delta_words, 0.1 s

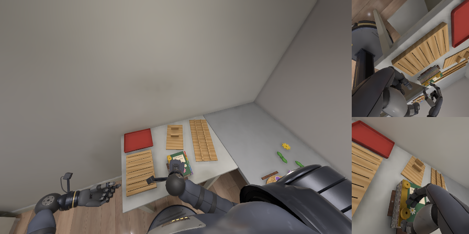R -12 685 215, 1 100 0, 3 0 100, 36, tips 15 22 124, 24 72 125, 7 73 125, -10 41 66, -21 39 60. L -283 620 137, 93 -17 31, -16 -98 -6, 19, tips 15 -23 124, 15 -71 125, 7 -43 74, -10 -40 66, -21 -39 59. Base. Camera 771, 0 74 68, 100 0 0

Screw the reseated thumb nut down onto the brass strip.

R up 1 away 1 ccw 24 open 1t500501500i500500500m500500500r500500500l500500500 L right 0 close 1t500500500i500500500m500500500r500500500l500500500 B500500500
